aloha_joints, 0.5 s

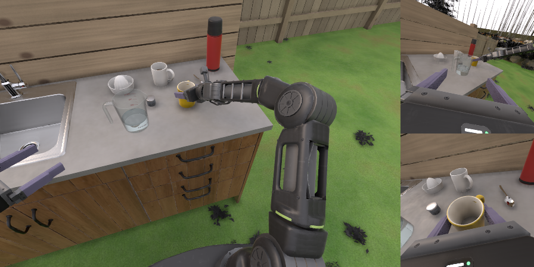R joints 16 41 14 85 78 5 64, 789 -181 63, 81 31 -50, 36 -93 0, 79. L joints -54 -28 -88 124 47 54 57, 469 287 172, 66 -73 -18, -74 -67 1, 110. Torso joints 535. Camera 46 -22 631, 63 -20 -75, -30 -96 0
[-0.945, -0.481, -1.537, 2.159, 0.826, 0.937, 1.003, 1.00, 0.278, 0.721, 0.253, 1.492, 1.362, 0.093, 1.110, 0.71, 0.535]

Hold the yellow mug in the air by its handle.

[-0.942, -0.479, -1.533, 2.159, 0.828, 0.938, 1.005, 1.00, 0.456, 0.797, 0.638, 1.575, 0.923, -0.400, 1.521, 0.63, 0.534]
